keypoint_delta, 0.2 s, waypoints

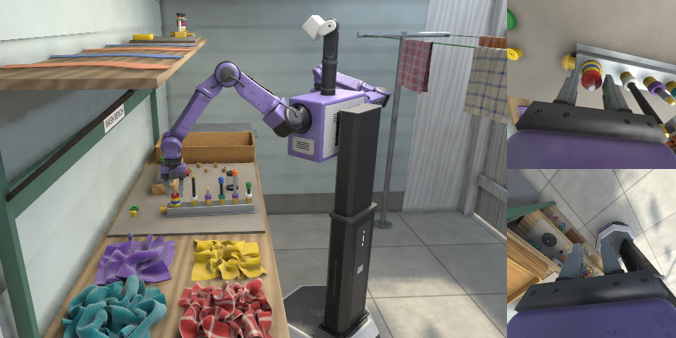R 361 476 2298, 0 100 0, 91 0 -42, 33. L -314 651 1542, 0 100 0, 99 0 14, 43. Base. Camera 749, 0 33 94, 100 0 0

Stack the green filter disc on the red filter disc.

R500500500 L495476502500501496500501499 B500500500
